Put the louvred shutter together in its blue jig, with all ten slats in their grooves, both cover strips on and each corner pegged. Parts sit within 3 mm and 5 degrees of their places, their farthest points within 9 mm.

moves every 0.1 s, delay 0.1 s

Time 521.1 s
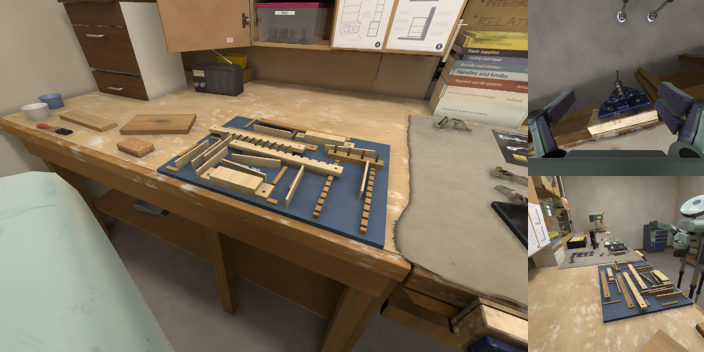C537 R588575250500600500429500570120e554546173 E544537

hold
R500497500
R500490500e500491500
R500482500e500482500
R500476500e500476500
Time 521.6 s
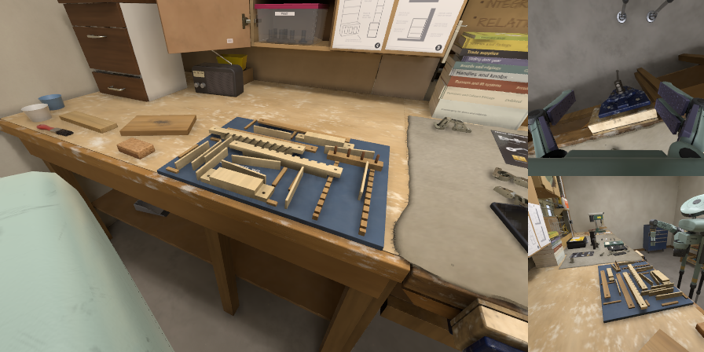C537 R588574250500600500429500570120e554547173 E544537

R500475500e500476500
R500479500e500478500
R500487500e500484499
hold
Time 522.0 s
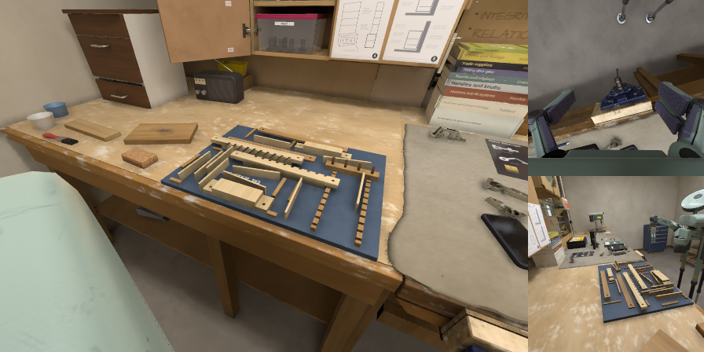C537 R588575250500600500429500570120e554547173 E544537

hold
hold
hold
hold
R502500509499497498500
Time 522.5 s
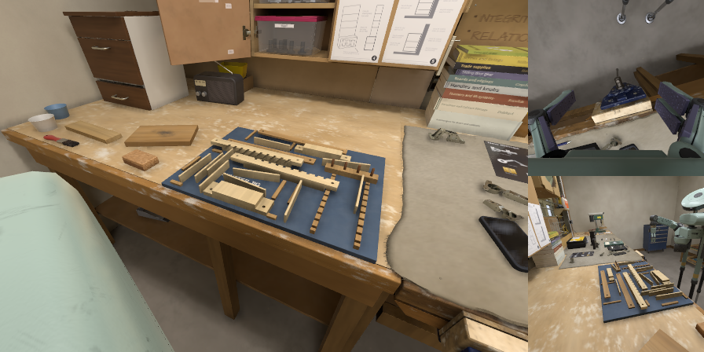C537 R588575250500600500429500570120e554547173 E544537

R504500519498494495500
R505500530497490492500
R507501535497487490500e526495523
R508501539497485488500e531499527
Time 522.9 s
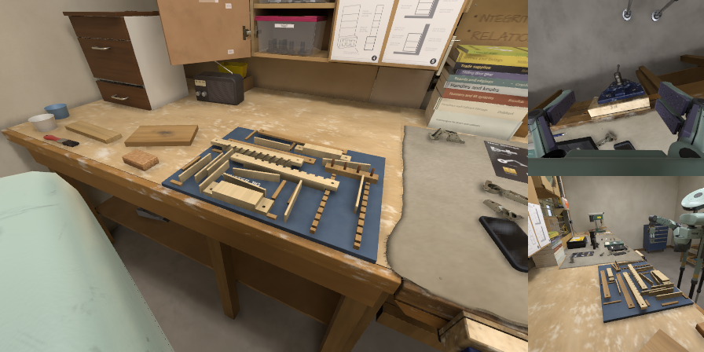C537 R590575256506600498424506564120e559544177 E544537

R508502538497485487500e530501528
R508501535496486487500e528501528
R508501533496486487500e524499528
R509501531496486487500e521500527
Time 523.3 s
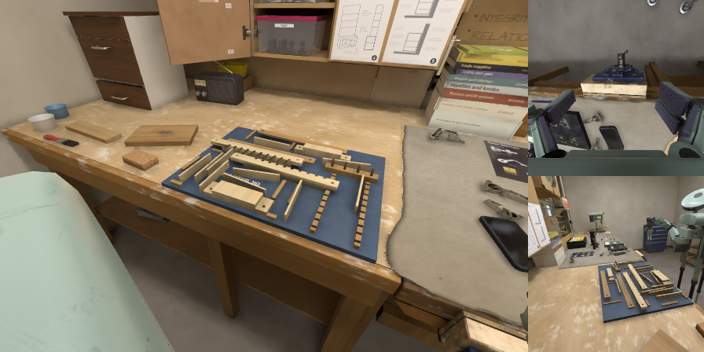C537 R593576272524597495415524547120e571543189 E544537

R509500528496486487500e516498524
R510499526495486487500e511493521
R510499525495486486500e508492520
R511499523494487486500e510497519
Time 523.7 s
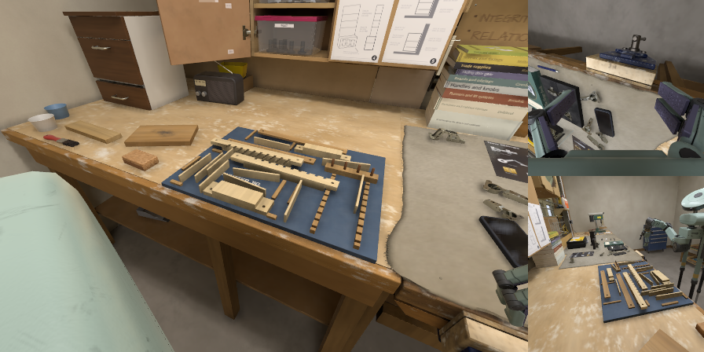C537 R597576284542591496413542527120e578542199 E544537

R512498522494487486500e509499517
R513497520494486487500
R512496518494486487500
R513495517493487487500e506500511
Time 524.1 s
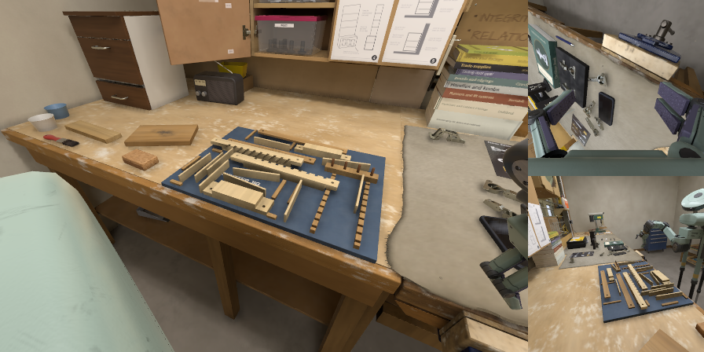C537 R602575293559580498420559506120e581540207 E544537

R513495516493487487500
R514496515492487487500
R514495513492487487500
R514495512492487488500
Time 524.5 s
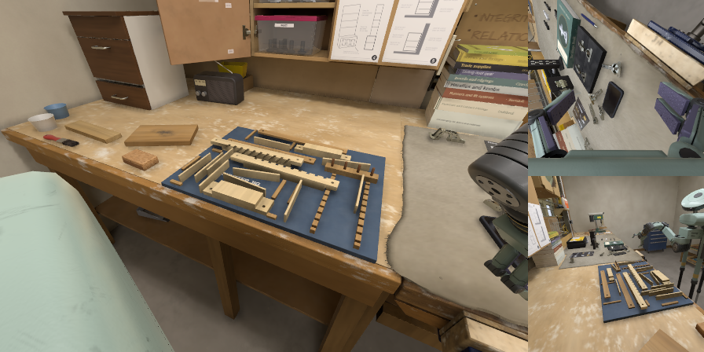C537 R607573300573568502433572485120e583539211 E544537

R514495511491487489500e503504500
R514496510490487489500e507512500
R514497510490486490500
R514498509490486491500e503510493
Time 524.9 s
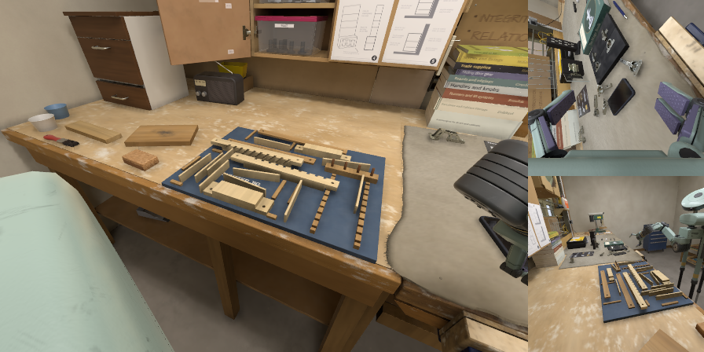C537 R613571305582556509450579464120e584541212 E544537

R514498508490486491500e506517492
R513501508490485492500e504517490
R512503507490485494500
R509503506490484495500
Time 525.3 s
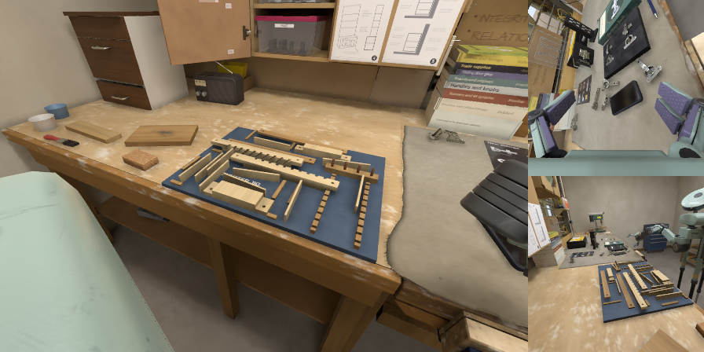C537 R619571308586548518469577444120e585546209 E544537

R507504506490483497500
R504506507491483499500
R502506507491483500500
R497505507491483501500
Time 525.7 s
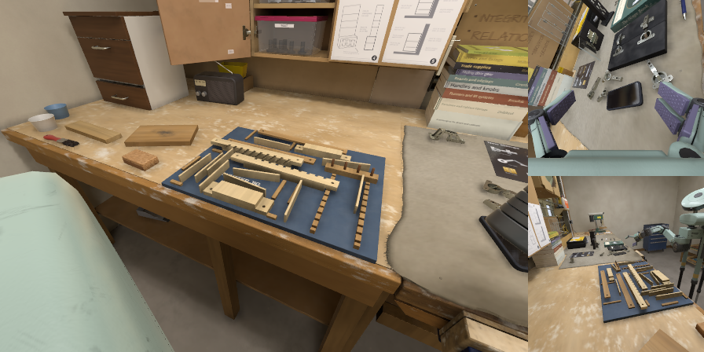C537 R622573311582547531488569428120e584550202 E544537

R493504507492482502500
R489502507492482504500
R486501506492482504500e494502489
R482498507492482504500
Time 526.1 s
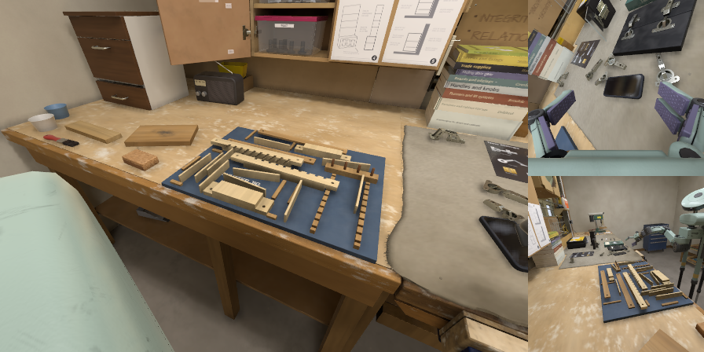C537 R620575314571554544505559419120e582553197 E544537

R479496506492482504500
R475493506491482505500
R473490504491483504500
R471487502490484503500
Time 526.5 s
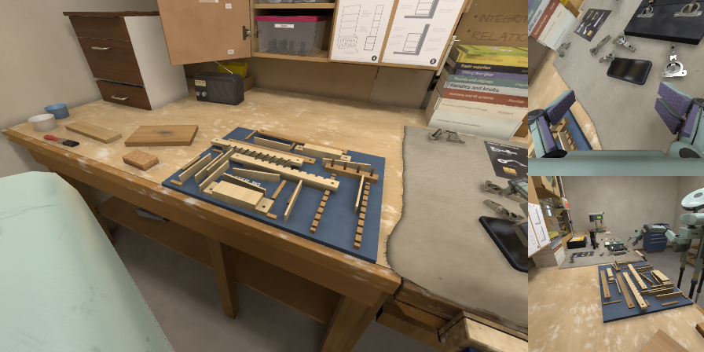C537 R611573316556564553523550416120e580552195 E544537

R470484500489484502500
R469481498488484501500
R469478495487485499500
R470473492486486498500e503488514
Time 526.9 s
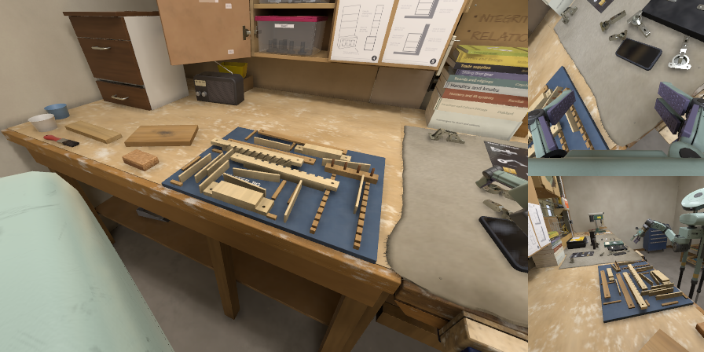C537 R599567316541573554541538417120e580549197 E544537

R471469489486486496500e504488517
R475465486486487495500e501484516
R480463484486489494500e503485521
R486469490485490495500e504484526
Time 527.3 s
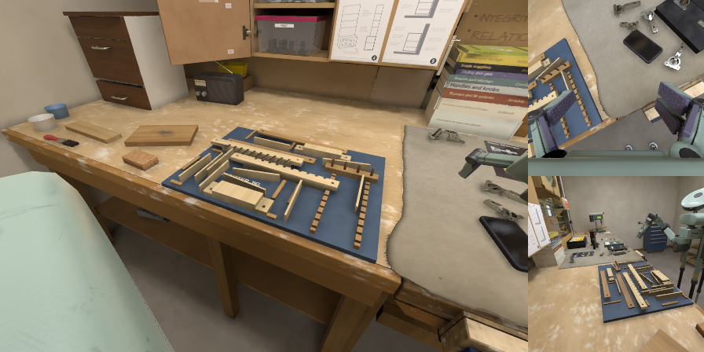C537 R587554312535581547559520422120e581543203 E544537

R492480498485490498500
R495494507487493500500
R496504510490496502500
R498506508
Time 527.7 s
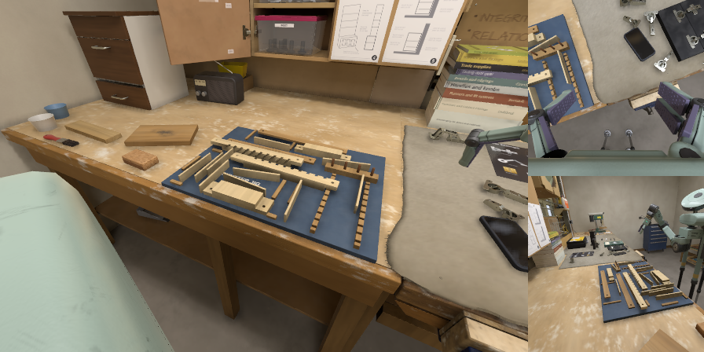C537 R582545310533588535570502429120e582536213 E544537

hold
R500501500500500500500
R500500500
hold
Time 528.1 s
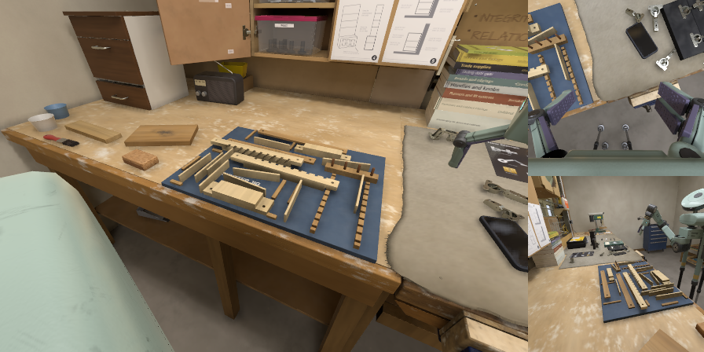C537 R582547312531590531571500430120e582535216 E544537

B502503503
B505509507
B508516513
B511523519
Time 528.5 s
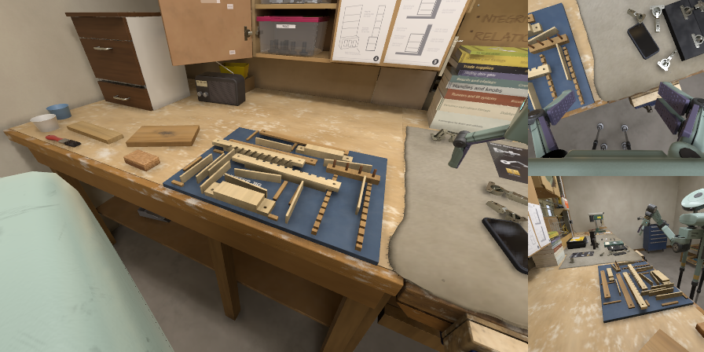C537 R582547313531590531571500430120e582535217 E544537

B514529524
B517534528
B519538531
B521541534
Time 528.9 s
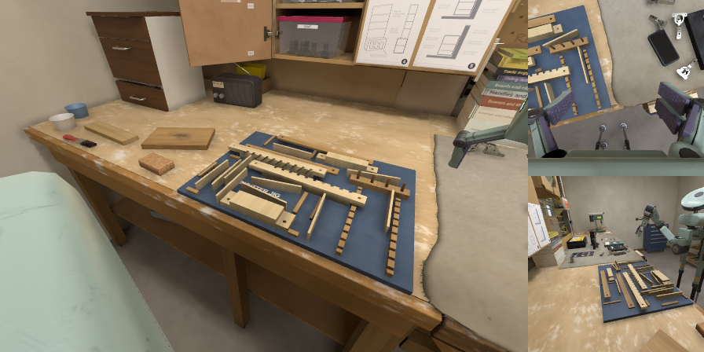C537 R582547313531590531571500430120e582535217 E544537

B521543535
B522545536
B521544535
B521542535
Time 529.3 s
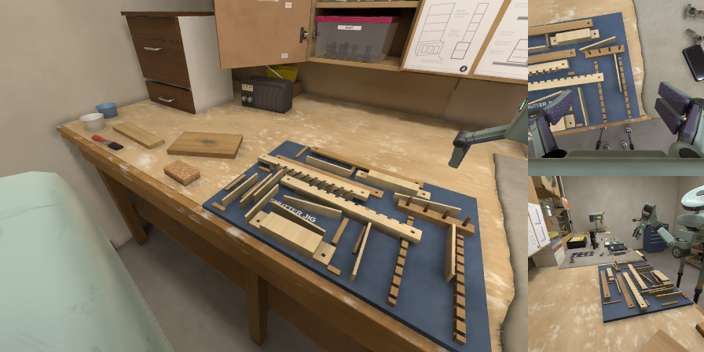C537 R582547313531590531571500430120e582535216 E544537

B520540533
B518537530
B515532526
B513526522
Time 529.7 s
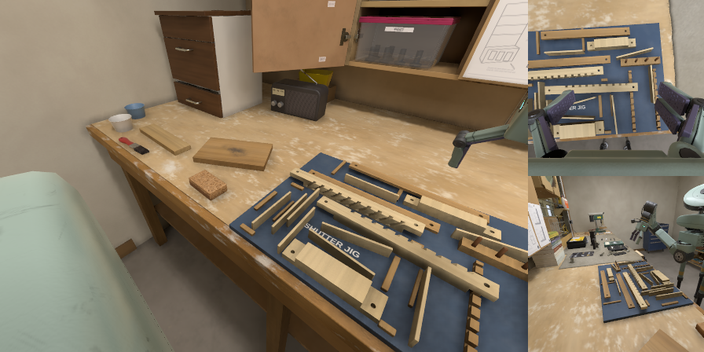C537 R582547312531590531571500430120e582535216 E544537

B510520517
B507514512
B504507506
hold
